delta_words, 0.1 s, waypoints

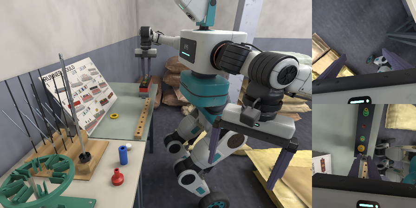R -61 302 1033, 0 100 -1, 100 0 -8, 23. L 216 334 301, 0 100 0, -83 0 55, 128. Base. Camera 450, 0 44 90, 100 -1 0

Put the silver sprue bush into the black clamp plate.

R left 4 up 4 away 50 tipaway 0 close 23 L right 0 cw 1 B500500500
